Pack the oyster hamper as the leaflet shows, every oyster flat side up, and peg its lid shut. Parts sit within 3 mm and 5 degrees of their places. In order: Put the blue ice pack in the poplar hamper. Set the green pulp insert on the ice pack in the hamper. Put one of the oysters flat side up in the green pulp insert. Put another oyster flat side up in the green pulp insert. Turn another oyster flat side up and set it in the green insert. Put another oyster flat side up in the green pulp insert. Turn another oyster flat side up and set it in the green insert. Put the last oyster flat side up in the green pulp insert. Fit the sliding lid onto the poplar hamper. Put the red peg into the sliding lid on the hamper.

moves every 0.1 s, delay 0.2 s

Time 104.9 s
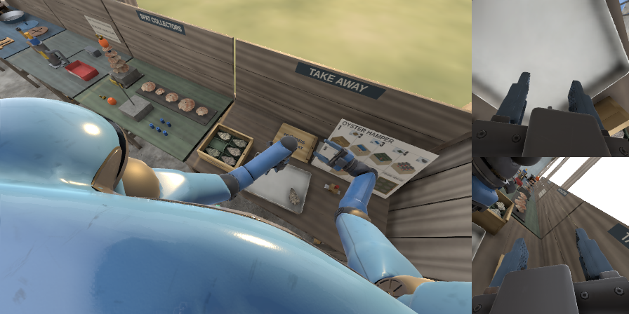C562 R599659347419489558538416538066e593636262 L551700330486598488405483473054e492640293

L546503464505508493500
L542504466505506493500
L532507473504504493500
L522511481503503494500
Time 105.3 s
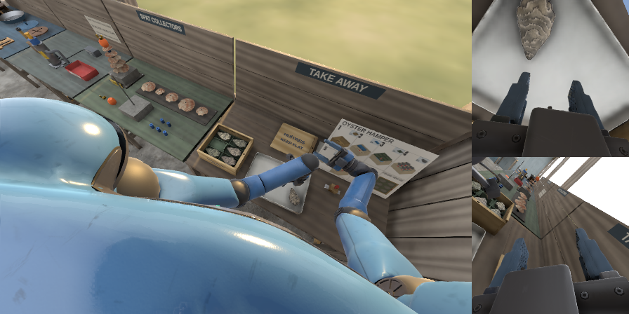C562 R599659347419489557538416538066e593636262 L572702313493600496401493486054e501637287

R499500500 L511513491
L503512498
L500507500
hold
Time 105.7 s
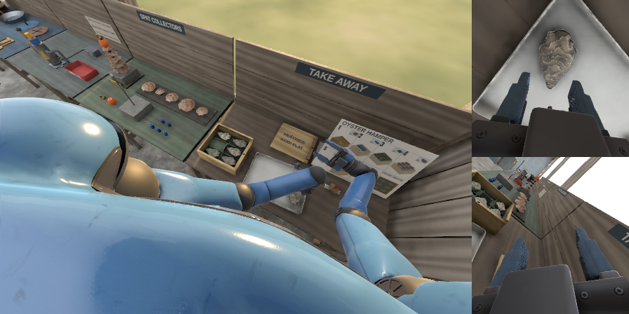C562 R599659347419489557538416538066e593636262 L580707306499600500401499490054e505636283

hold
L496504499501501500500
L494509498
L496513498
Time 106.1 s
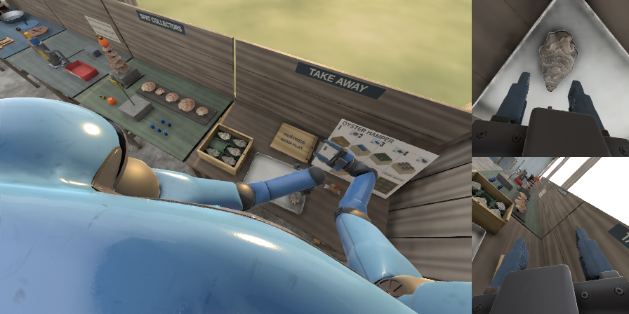C562 R599659347419489557538416538066e593636262 L580708306500600500401500490054e505636283

L499513500500500499500
L500513500
L500511500
L500506500
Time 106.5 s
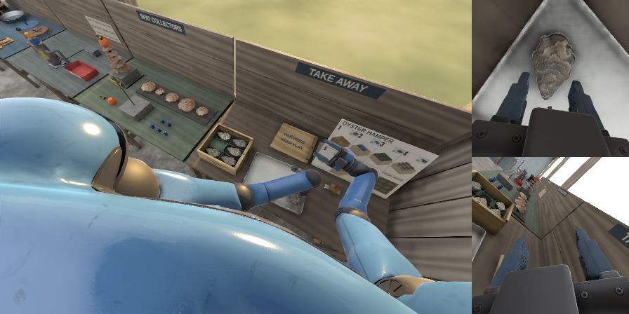C562 R599659347419490557538416538066e593636262 L579714306500600501400500490054e504637282

hold
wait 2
L500500500500500500460
L500500500500500500460
L500500500500500500460
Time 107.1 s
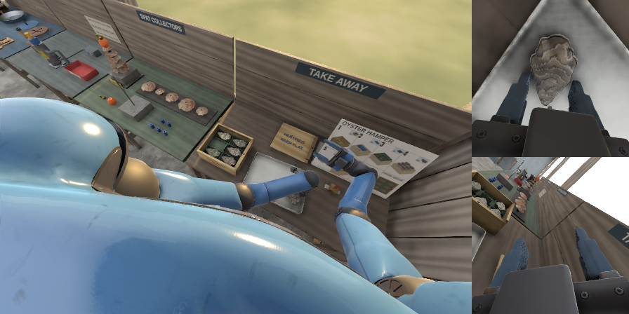C562 R599659347419489557538416538066e593636262 L579716306500600501400501490054e505636282

hold
L500500499500500500460
L499500499500500500490
L499500500500500500490
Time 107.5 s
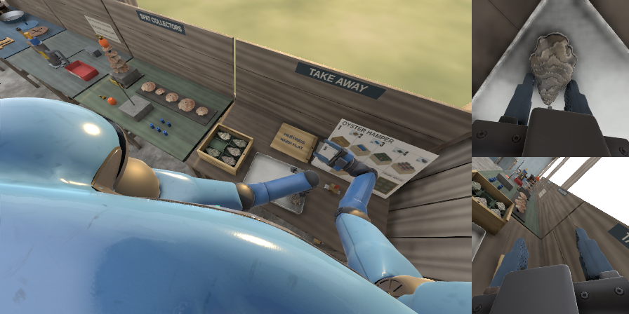C562 R599659347419489557538416538066e593636262 L579716306501600500400501490043e505636282

L500500500500500500490
hold
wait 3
L500491500
L500482500
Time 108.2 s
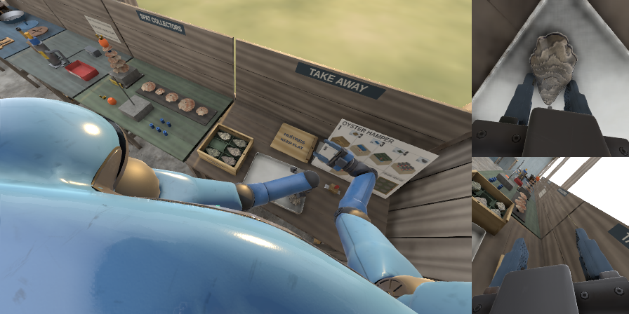C562 R599659347419489557538416538066e593636262 L579716306501600500400501490042e505636282

L499478500
L497477502
L490479508499499501500
L481482515499497501500
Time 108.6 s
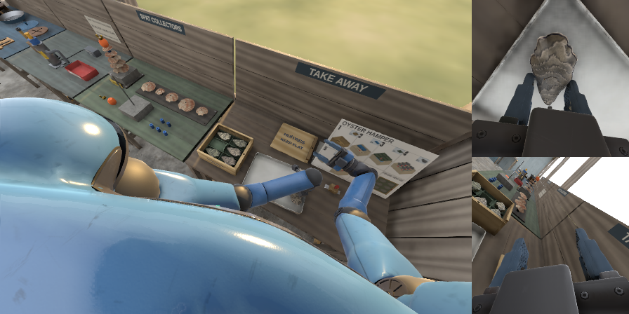C562 R599659347419489557538416538066e593636262 L578709306501600501400501490042e503637282

L468486523499494501500
L458488530499492502500
L452490534499491502500
L449491536500490501500
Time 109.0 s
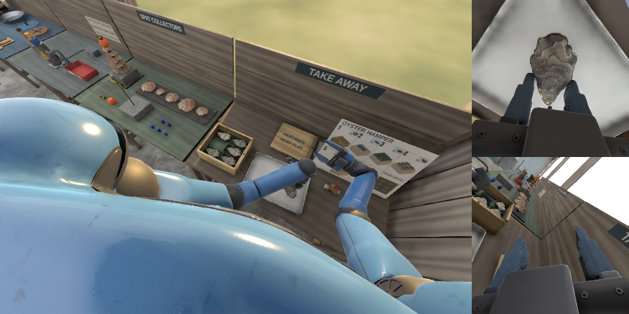C562 R599659347419489557538416538066e593636262 L568701314500600499401499484042e496641283

L449492537500489501500
L449492537500488501500
L449493536500487501500
L448493536500487501500
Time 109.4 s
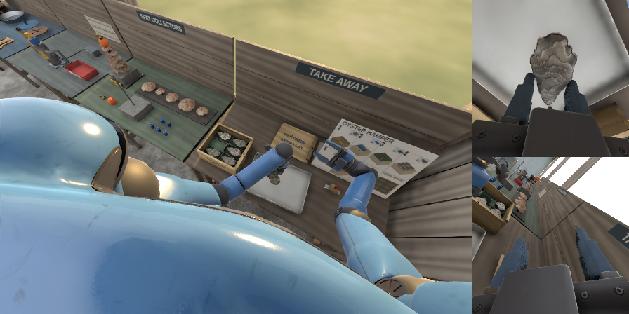C562 R599659347419489557538416538066e593636262 L546697330499600498405498469042e483646285

L448492537500487501500
L449492537501487501500
L449492537501486501500
L448492536501486501500
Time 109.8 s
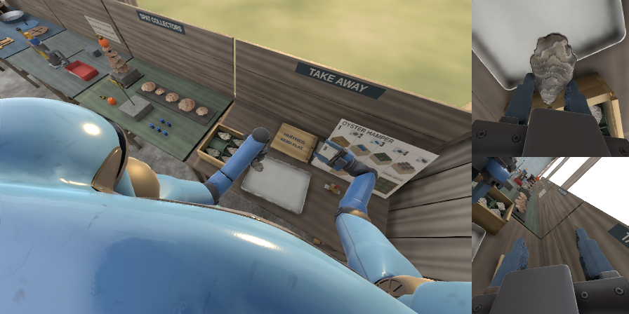C562 R599659347419489557538416538066e593636262 L526694344499600498412498453042e474648287

L448492537501486500500
L449492537501486500500
L449492537502487500500
L449493536502488500500
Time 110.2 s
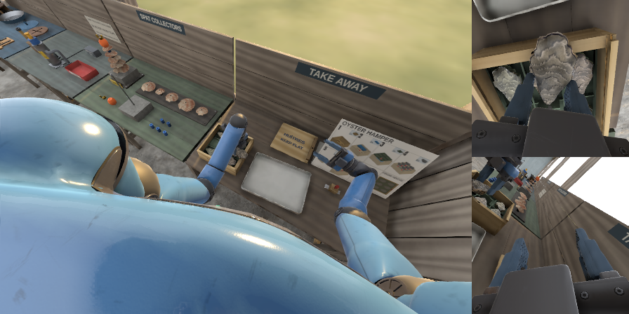C562 R599659347419489558538416538066e593636262 L501691362499600498426498433042e468648291

L450495535502488500500
L454497532502490500500
L464503525501492500500
L475508518501495500500
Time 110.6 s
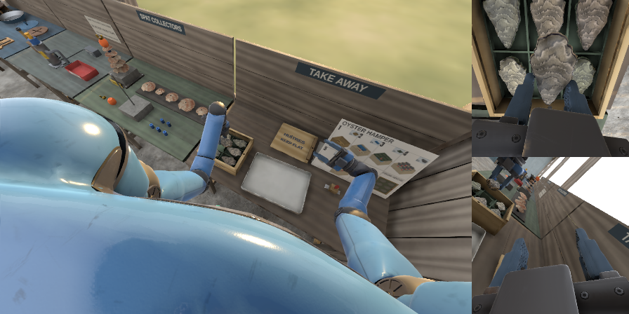C562 R599659347419490558538416538066e593636262 L479688377500600500439500421042e463646299

L487511510501498500500
L496511503500499500500
L500506500
hold
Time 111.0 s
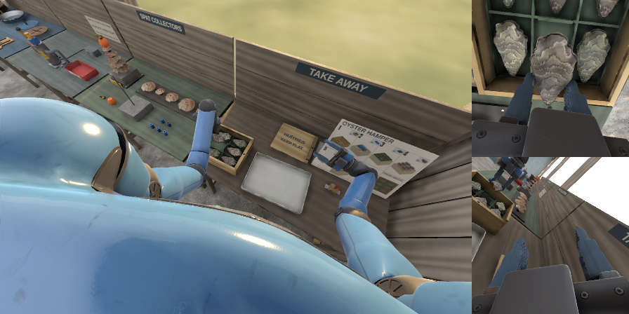C562 R599659347419490558538416538066e593636262 L470692384500600501444501417042e460644304

hold
hold
L500509500
L500518500
L500525500
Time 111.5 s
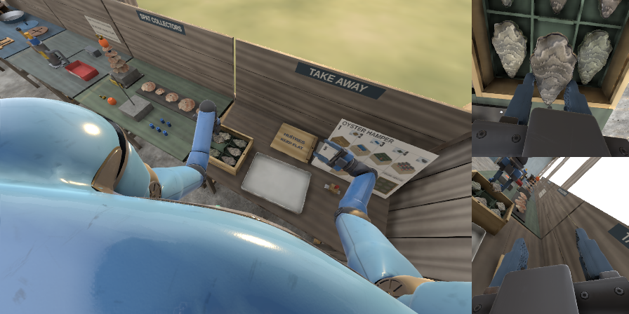C562 R599659347419489557538416538066e593636262 L470693384500600501444501417042e460644304

L500527500
L500525500
L500519500
L500509500
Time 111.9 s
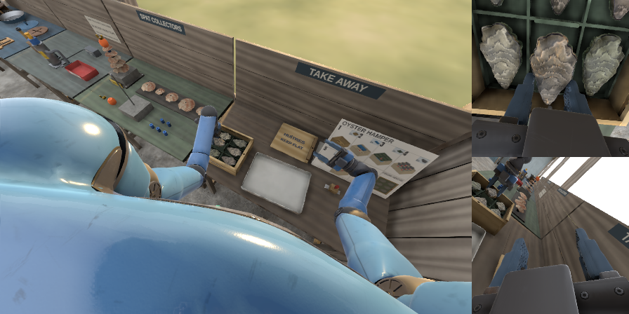C562 R599659347419490557538416538066e593636262 L470703384500600501444501417042e460644304

hold
L500499500
hold
L500500500500500500510
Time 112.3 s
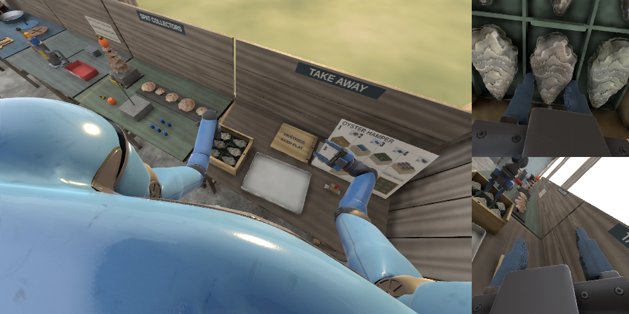C562 R599659347419489557538416538066e593636262 L470709384500600501444501417042e460644304

L500500500500500500504
hold
hold
hold
hold
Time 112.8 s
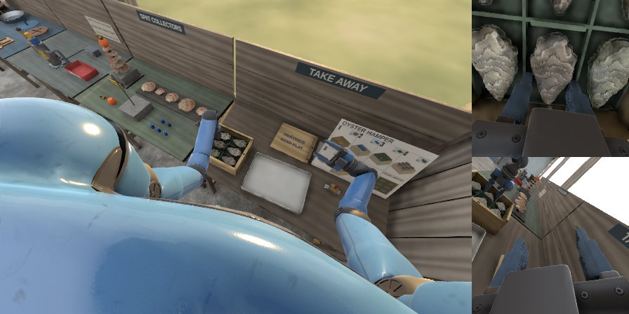C562 R599659347419489557538416538066e593636262 L470709384500600501444501417046e460644304

hold
R501504502491500501500 L499491499
R502510504481499501500 L499482499
R503516506469499502500 L500474499
R504520509460501503464 L501470499
R505523510455505502500 L502470499500502500500
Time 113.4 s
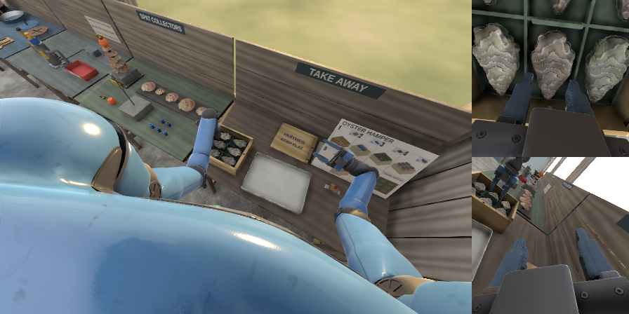C562 R600661348419497558538422550066e593635262 L470705384500600501444501417046e460644304

R506524510454509501500 L504472497502505501540
R506524509455513501500 L511471492504514504540
R506524509456517500500 L519468487506522506540
R507523508458521498500 L523468484507524507540
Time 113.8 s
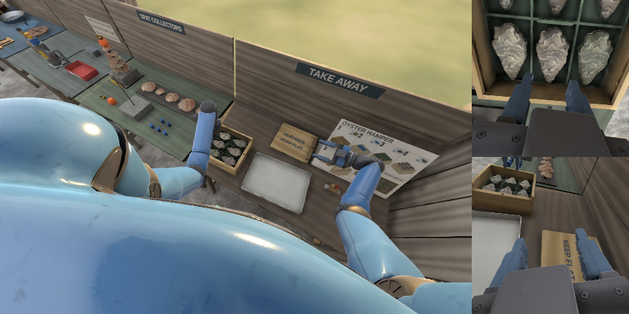C562 R602671352422531554546469583060e593634264 L471692383500600503441502419046e460644303

R508523508460525497500 L522472484507524507533
R509523508463529495500 L516480488505519506500
R509522508465533493500 L510488493503512504500
R509522508469536492500 L505495497
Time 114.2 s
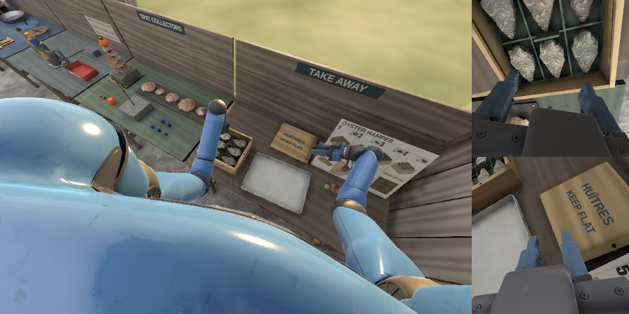C562 R605682356438564545570519568030e590634268 L479678377493599514417502444090e463647296

R509522508474538490500 L501499499500501500500
R510523509479540487500 L500500500
R512524509483540485500
R512524508488537483500
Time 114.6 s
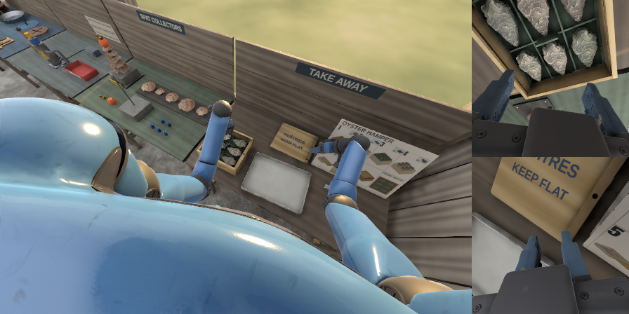C562 R609692359469589534595529510030e585634272 L482675375491598518411500453094e465648294

R510523507493531484500
R506521504497518489500
R502516501499507495500
R501508500
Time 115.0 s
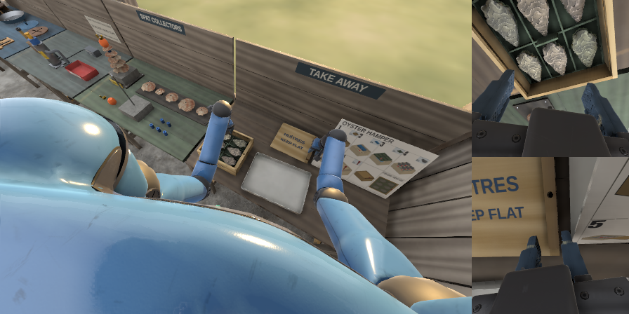C562 R613701363503597523591507459030e578632278 L482675375491598518412500453094e464648294

hold
hold
hold
R497503499
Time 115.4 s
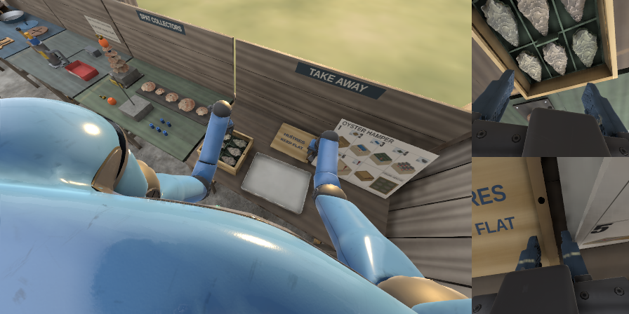C562 R614706364512597521586500449030e578631279 L482675375491598518412500453094e464648294

R495507498
R496510498
R499512499
R500512500
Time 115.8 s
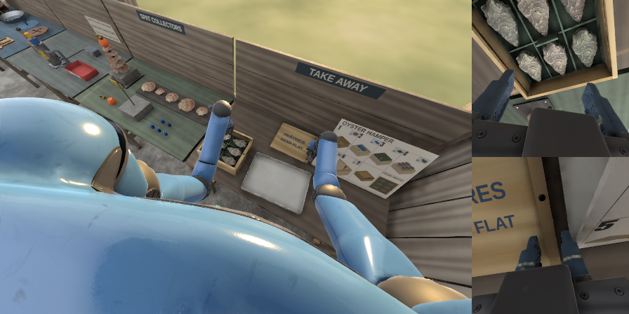C562 R614707363512597521586500449030e577632279 L482675375491598518412500453094e465648294

R500510500
R500506500
hold
hold
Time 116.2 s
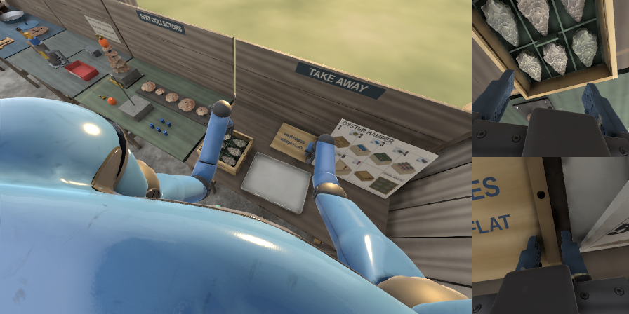C562 R613713363512597521586500449030e577630281 L482675375491598518412500453094e464648294

hold
hold
R500499500501500500470
hold
R500500499500500500500
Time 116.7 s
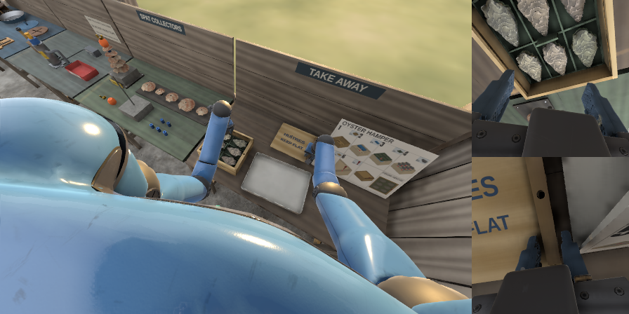C562 R613714363512597521586500449030e578630281 L482675375491598518412500453094e465648294

hold
hold
hold
hold
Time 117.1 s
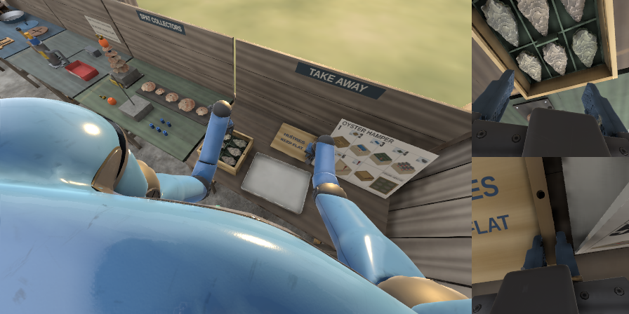C562 R613714363512597521586500449017e577630280 L482675375491598518412500453094e464648294

hold
R500492500 L494496499501501499500
R500485500 L486493497502501498500
R498481499 L476489495504501497500
R495481496 L469486494505501497500
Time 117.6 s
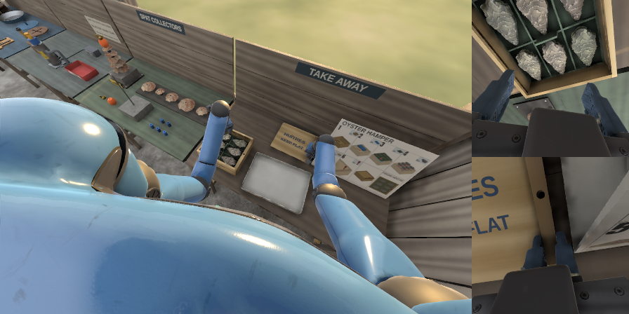C562 R613712363512597521586500449017e577631280 L480674374492598519411502454094e464648293

R488481490500501500500 L467485493506501497500
R480483483 L469486494505500497500
R471484475500502501500 L476489495504500498500
R465485469501502501500 L484493497503500499500
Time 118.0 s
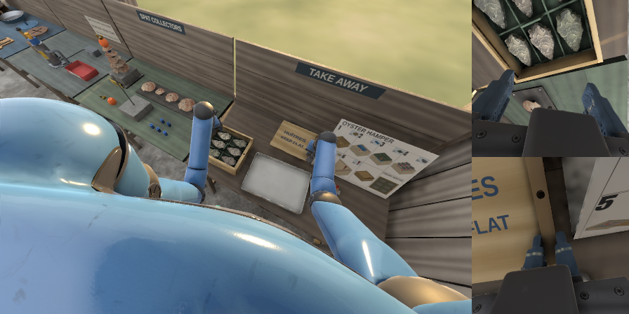C562 R609704360513597521586500449017e575635275 L468668372497596527411510456094e459650288

R462486464 L493496499
R459487462501501500500 L498499499
R458488462
R458488461
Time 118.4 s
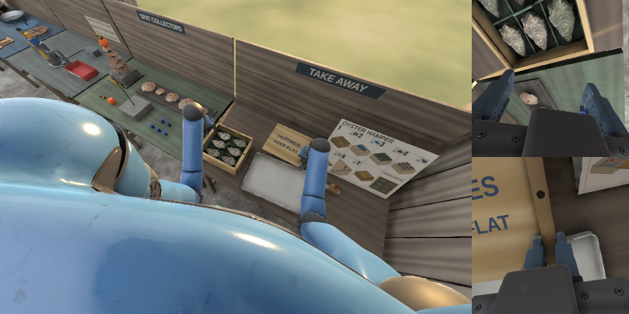C562 R594697346513597521585501447017e565645259 L462666371499595530411513456094e457650285

R458489461500499501500
R459490461
R462492464500498500500
R466496468500497500500
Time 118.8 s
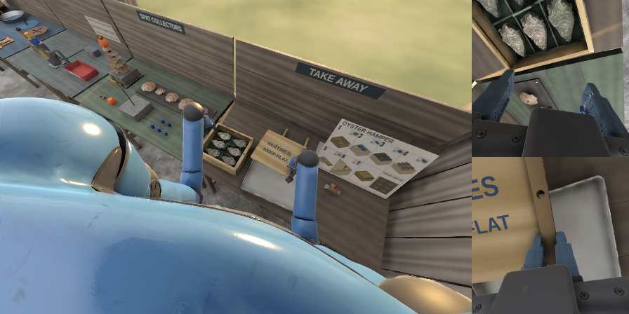C562 R576692329513597522585501447017e558651240 L462666371499595530411513456094e457650285

R474502476500497501500
R482507484499497501500
R490511492
R497511498
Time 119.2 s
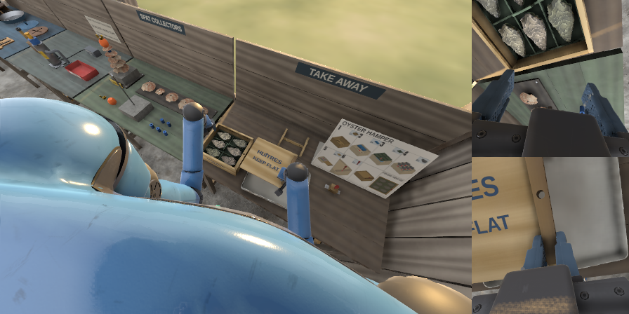C562 R562691316512597522587501450017e555652226 L462666371499595530411513456094e457650285

R500507500
R500502500
hold
R499499500501500500500
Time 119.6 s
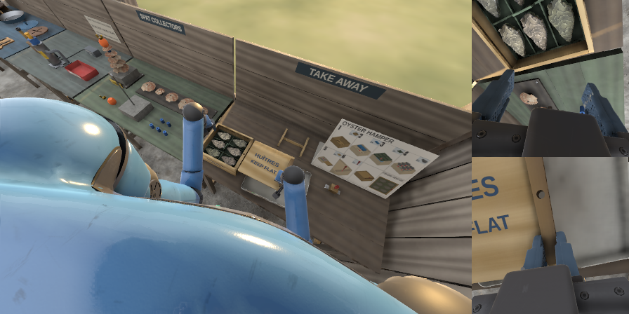C562 R561695315512597521587500451017e555652224 L462666371499595530411512456094e457650285

hold
hold
R496503503501500501500
R492507505
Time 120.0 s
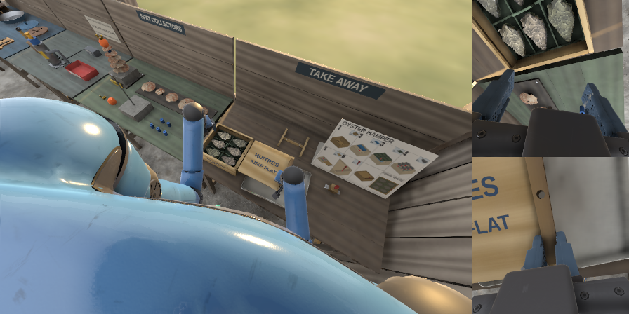C562 R561695315512597522587500451017e555652224 L462666371499595530411513456094e457650285

R490508506
R490506505500500499500
R489502506
R488500507
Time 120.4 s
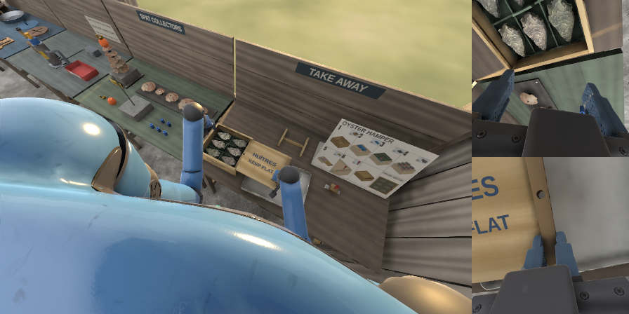C562 R557698317512597522587500451017e555652225 L462666371499595530411512456094e457650285

R486500508
R483500509
R479499512501500501500
R475499513
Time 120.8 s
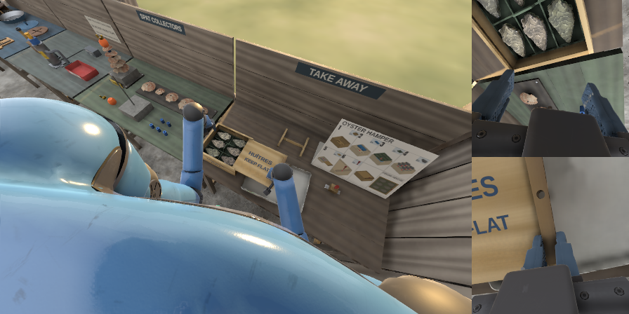C562 R552699320512597522587500451017e555652228 L462666371499595530411513456094e457650285

R472499515
R470499516
R468499517
R467499518
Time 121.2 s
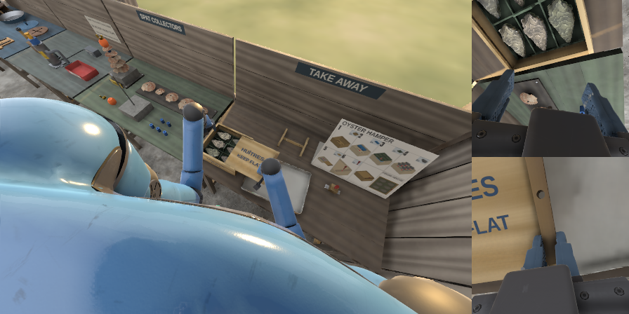C562 R540699327512597522587500451017e553651236 L462666371499595530411512456094e457650285

R467499518
R467500518500499501500
R466500519
R466500519
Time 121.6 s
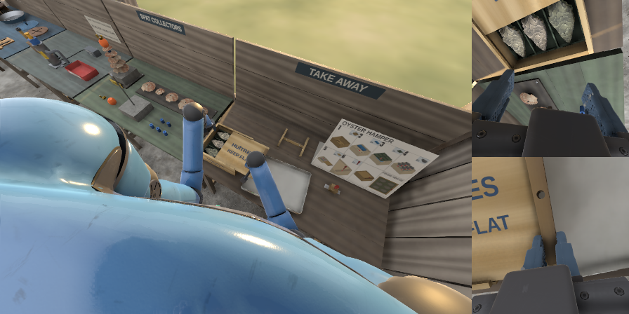C562 R526698335512597522587501451018e548650246 L462666371499595530411512456094e457650285

R469499517
R473499514
R479499511
R485499508
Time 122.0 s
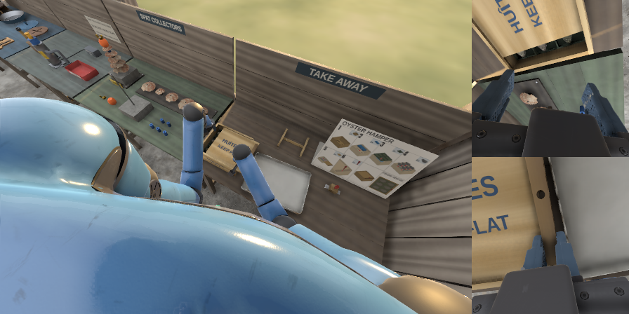C562 R512698342512597521587500451018e541645256 L462666371499595530411512456094e457650285

R488499507
R490499505
R494499503 L500499500
hold
